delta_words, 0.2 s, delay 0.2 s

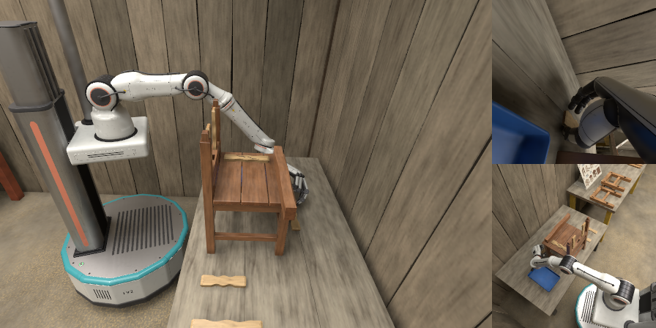R 236 755 894, -3 77 -64, 96 -15 -23, 44, tips 21 34 176, 34 99 178, 9 99 178, -14 57 94, -31 56 84. Base. Camera 780, 2 53 85, 100 -4 0

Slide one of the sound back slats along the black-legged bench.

R down 2 tipaway 0 open 1t501499500m500500500r500500499l500500500 B500500500
